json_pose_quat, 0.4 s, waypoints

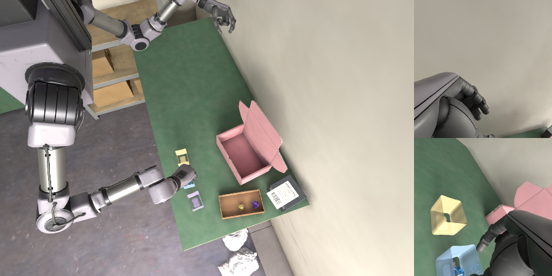R 290 -305 75, 19 0 -98, 68 72 13, 19, tips 15 22 124, 23 70 126, 5 44 74, -11 40 66, -27 38 60. L 600 188 391, 0 -81 -59, -100 1 0, 31, tips 15 -24 124, 23 -70 125, 5 -70 125, -11 -40 66, -27 -37 59. Base. Camera 332 -619 1057, 8 44 -90, 97 -25 -3
{"right": {"position": [0.290, -0.305, 0.075], "rotation": [0.087, 0.374, 0.923, 0.038], "gripper": 0.019, "thumb": [0.015, 0.022, 0.124], "index": [0.023, 0.070, 0.126], "middle": [0.005, 0.044, 0.074], "ring": [-0.011, 0.040, 0.066], "little": [-0.027, 0.038, 0.060]}, "left": {"position": [0.600, 0.188, 0.391], "rotation": [0.321, 0.628, -0.632, 0.321], "gripper": 0.031, "thumb": [0.015, -0.024, 0.124], "index": [0.023, -0.070, 0.125], "middle": [0.005, -0.070, 0.125], "ring": [-0.011, -0.040, 0.066], "little": [-0.027, -0.037, 0.059]}, "base": [0.000, 0.000, 0.000]}

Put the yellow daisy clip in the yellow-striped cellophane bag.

{"right": {"position": [0.291, -0.306, 0.079], "gripper": 0.020, "thumb": [0.015, 0.021, 0.124], "index": [0.022, 0.072, 0.126], "middle": [0.005, 0.043, 0.074], "ring": [-0.012, 0.040, 0.066], "little": [-0.027, 0.038, 0.059]}, "left": {"position": [0.599, 0.188, 0.391], "index": [0.022, -0.070, 0.126], "middle": [0.005, -0.070, 0.126], "ring": [-0.011, -0.040, 0.064], "little": [-0.027, -0.037, 0.058]}, "base": [-0.001, 0.001, -0.001]}
